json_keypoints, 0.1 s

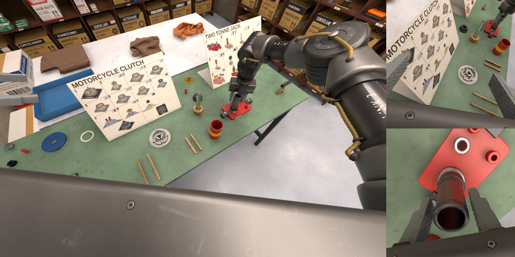R 649 -161 102, 0 0 -100, -3 -100 0, 48. L 361 485 392, 65 -55 -53, -62 -78 5, 110. Base. Camera 117 7 674, 51 5 -86, 11 -99 0
{"right": {"points": [649.7, -161.1, 222.0, 650.5, -126.7, 102.1, 648.5, -194.4, 101.8]}, "left": {"points": [283.4, 551.1, 455.6, 320.5, 434.3, 395.5, 401.3, 535.9, 388.6]}, "base": [0.0, 0.0, 0.000]}

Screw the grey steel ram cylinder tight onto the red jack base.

{"right": {"points": [650.2, -161.7, 221.8, 632.6, -132.1, 102.0, 666.8, -190.6, 101.7]}, "left": {"points": [283.3, 550.9, 455.6, 320.4, 434.2, 395.5, 401.1, 535.8, 388.5]}}
